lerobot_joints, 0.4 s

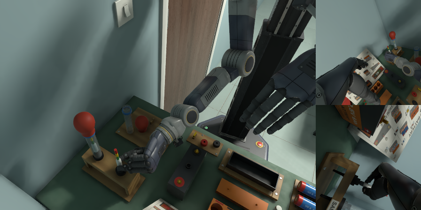R joints -25 25 53 63 15 4 -116, 657 -377 950, 49 -85 -19, 87 49 5, 5, tips 15 29 125, 16 53 126, 7 44 64, -10 42 57, -22 41 52. L joints 0 65 -44 89 38 -89 29, 523 -87 1182, 3 -16 -99, -85 52 -11, 96, tips 15 12 123, 21 -106 124, 4 -106 125, -13 -107 122, -28 -104 102. Torso joints 690. Base. Camera 871 -189 1524, -61 -23 -76, -37 93 1
{"right_j1.pos": -25.3, "right_j2.pos": 25.3, "right_j3.pos": 52.6, "right_j4.pos": 63.4, "right_j5.pos": 15.1, "right_j6.pos": 3.7, "right_j7.pos": -116.0, "right_grip.pos": 5, "right_thumb_x.pos": 15.2, "right_thumb_y.pos": 29.0, "right_thumb_z.pos": 124.7, "right_index_x.pos": 16.4, "right_index_y.pos": 52.9, "right_index_z.pos": 125.9, "right_middle_x.pos": 6.7, "right_middle_y.pos": 44.5, "right_middle_z.pos": 64.3, "right_ring_x.pos": -10.3, "right_ring_y.pos": 42.5, "right_ring_z.pos": 57.2, "right_little_x.pos": -21.8, "right_little_y.pos": 41.4, "right_little_z.pos": 52.1, "left_j1.pos": 0.3, "left_j2.pos": 65.1, "left_j3.pos": -43.9, "left_j4.pos": 89.2, "left_j5.pos": 38.0, "left_j6.pos": -89.4, "left_j7.pos": 28.9, "left_grip.pos": 100, "left_thumb_x.pos": 15.0, "left_thumb_y.pos": 12.0, "left_thumb_z.pos": 123.1, "left_index_x.pos": 21.1, "left_index_y.pos": -105.6, "left_index_z.pos": 124.2, "left_middle_x.pos": 4.0, "left_middle_y.pos": -106.2, "left_middle_z.pos": 125.3, "left_ring_x.pos": -12.6, "left_ring_y.pos": -106.9, "left_ring_z.pos": 121.5, "left_little_x.pos": -28.1, "left_little_y.pos": -104.4, "left_little_z.pos": 102.2, "t1.pos": 689.9, "forward.pos": 0.0, "left.pos": 0.0, "turn_left.pos": 0.0}

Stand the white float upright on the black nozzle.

{"right_j1.pos": -25.3, "right_j2.pos": 25.3, "right_j3.pos": 52.6, "right_j4.pos": 63.4, "right_j5.pos": 15.1, "right_j6.pos": 3.7, "right_j7.pos": -116.0, "right_grip.pos": 10, "right_thumb_x.pos": 15.2, "right_thumb_y.pos": 24.6, "right_thumb_z.pos": 124.5, "right_index_x.pos": 15.8, "right_index_y.pos": 56.9, "right_index_z.pos": 126.6, "right_middle_x.pos": 6.6, "right_middle_y.pos": 44.5, "right_middle_z.pos": 64.6, "right_ring_x.pos": -10.5, "right_ring_y.pos": 42.7, "right_ring_z.pos": 57.1, "right_little_x.pos": -21.2, "right_little_y.pos": 40.6, "right_little_z.pos": 52.8, "left_j1.pos": 0.3, "left_j2.pos": 65.1, "left_j3.pos": -43.9, "left_j4.pos": 89.2, "left_j5.pos": 38.0, "left_j6.pos": -89.4, "left_j7.pos": 28.9, "left_grip.pos": 100, "left_thumb_x.pos": 15.0, "left_thumb_y.pos": 11.9, "left_thumb_z.pos": 123.1, "left_index_x.pos": 21.1, "left_index_y.pos": -105.6, "left_index_z.pos": 124.2, "left_middle_x.pos": 4.0, "left_middle_y.pos": -106.2, "left_middle_z.pos": 125.3, "left_ring_x.pos": -12.6, "left_ring_y.pos": -106.9, "left_ring_z.pos": 121.5, "left_little_x.pos": -28.2, "left_little_y.pos": -104.4, "left_little_z.pos": 102.2, "t1.pos": 689.9, "forward.pos": 0.1, "left.pos": 0.1, "turn_left.pos": 0.0}
